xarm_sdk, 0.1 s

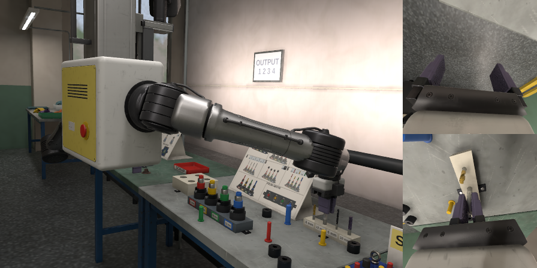R 609 -332 84, -1 0 -100, 99 -17 -1, 11. L 257 369 118, 0 0 -100, 0 -100 0, 94. Base. Camera -395 -918 458, 62 78 -13, 78 -62 4
right.set_servo_cartesian([609.2, -332.1, 84.3, -179.7, 0.2, 80.3])
right.set_gripper_position(103)
left.set_servo_cartesian([256.6, 368.6, 118.0, 180.0, 0.0, 0.0])
left.set_gripper_position(850)
base.move(0.0, 0.0, 0.0)

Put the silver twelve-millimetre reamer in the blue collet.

right.set_servo_cartesian([609.2, -332.1, 87.8, -179.7, 0.2, 80.4])
right.set_gripper_position(62)
base.move(0.0, 0.1, 0.0)
